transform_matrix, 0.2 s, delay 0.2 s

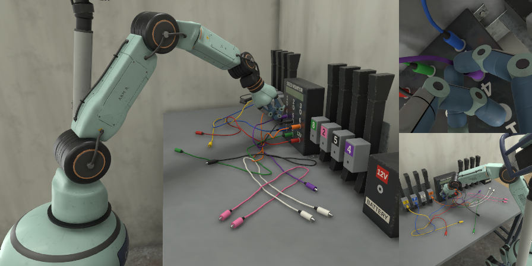R 605 290 98, 59 10 -80, 75 31 59, 22, tips 0 28 102, 13 -10 134, 0 -13 133. Base. Camera 199 -788 447, 9 94 -33, 99 -12 -6
matrix: -0.307 0.746 0.591 0.605 0.946 0.307 0.104 0.290 -0.104 0.591 -0.800 0.098; gripper: 0.022; thumb: 0.000 0.028 0.102; index: 0.013 -0.010 0.134; middle: 0.000 -0.013 0.133
base: 0.000 0.000 0.000

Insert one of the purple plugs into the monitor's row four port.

matrix: -0.307 0.746 0.591 0.605 0.946 0.308 0.103 0.290 -0.105 0.591 -0.800 0.096; gripper: 0.013; thumb: 0.000 -0.015 0.131; index: 0.019 0.010 0.131; middle: -0.022 0.014 0.130
base: 0.000 0.000 0.001
